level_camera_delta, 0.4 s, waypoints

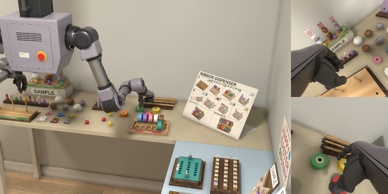R -7 973 2113, -5 99 14, 56 -9 82, 42, tips 15 8 124, 24 85 126, 5 43 74, -11 40 66, -27 38 59. L -758 874 2105, 0 100 0, -21 0 -98, 20, tips 15 -30 125, 22 -65 126, 5 -64 125, -11 -40 67, -27 -37 59. Base. Camera 1849, 0 40 92, 100 0 0

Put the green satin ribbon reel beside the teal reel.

R479530556510502536499t500500500i500501500m500500500r500500500l499500500 L500500500500500500501t500500500i500501500m500500500r500499500l500500500 B500500500
